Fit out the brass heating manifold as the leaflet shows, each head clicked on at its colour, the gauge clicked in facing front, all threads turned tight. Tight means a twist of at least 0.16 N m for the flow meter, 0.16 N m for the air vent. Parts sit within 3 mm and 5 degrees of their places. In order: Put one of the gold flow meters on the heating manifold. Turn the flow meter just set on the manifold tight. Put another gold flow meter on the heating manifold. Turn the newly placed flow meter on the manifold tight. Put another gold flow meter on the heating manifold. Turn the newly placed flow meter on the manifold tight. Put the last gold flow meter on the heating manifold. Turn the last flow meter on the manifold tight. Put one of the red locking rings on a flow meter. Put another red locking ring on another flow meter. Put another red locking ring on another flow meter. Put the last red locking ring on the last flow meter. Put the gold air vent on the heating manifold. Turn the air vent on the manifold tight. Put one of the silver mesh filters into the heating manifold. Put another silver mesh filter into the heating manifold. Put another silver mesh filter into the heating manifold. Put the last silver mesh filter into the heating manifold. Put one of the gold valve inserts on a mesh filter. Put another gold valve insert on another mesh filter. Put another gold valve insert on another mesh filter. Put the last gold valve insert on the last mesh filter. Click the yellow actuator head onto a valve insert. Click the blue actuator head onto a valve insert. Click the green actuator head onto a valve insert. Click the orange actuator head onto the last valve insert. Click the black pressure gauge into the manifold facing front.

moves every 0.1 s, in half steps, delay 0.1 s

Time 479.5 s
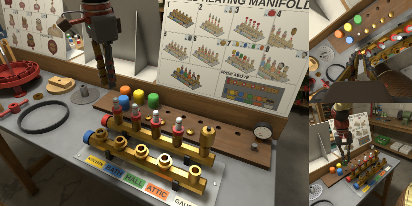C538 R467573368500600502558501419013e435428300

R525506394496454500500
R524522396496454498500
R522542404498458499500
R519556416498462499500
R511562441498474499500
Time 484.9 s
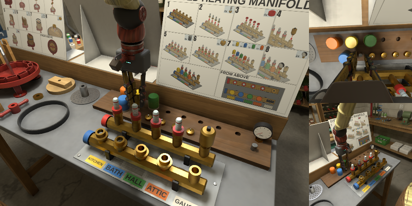C538 R482605386500600500588500452025e451454326

R501524498
R499510497
hold
hold
hold
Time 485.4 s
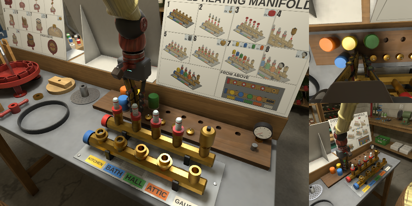C538 R483609386500600500588500452014e451456327

hold
R499472497
R498444495
R500410487
R499396470500500500500
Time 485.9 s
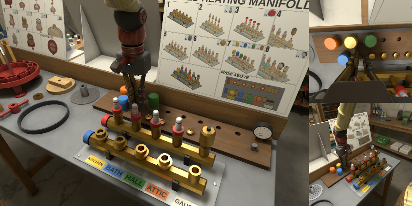C538 R482599385500600500588500452013e449450323

R503390457
R505398440
R507414423
R509428409
R509448395
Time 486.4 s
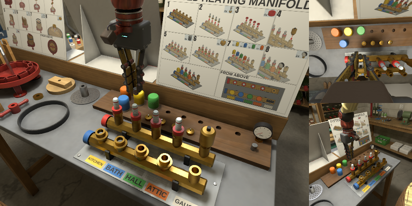C538 R484577371500600501588500452013e445435308

R510466389
R510490385
R512510385
R511538392
R510558407
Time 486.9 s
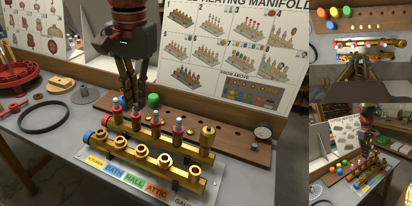C538 R487575341500600501588501452013e442426288

R506568434
R503564462
R500548482
R499526493
R497510496
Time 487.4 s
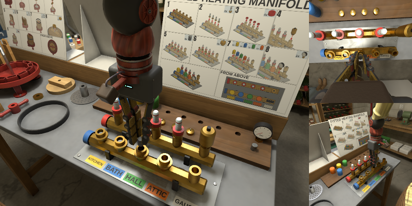C538 R488589332500600500588500452013e448431291

R497500496
hold
hold
hold
hold
hold
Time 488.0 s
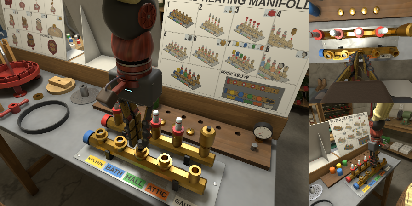C538 R488590332500600500588500452013e448431291

R496496498
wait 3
R498500499
R498504499
R498506499
R498506499
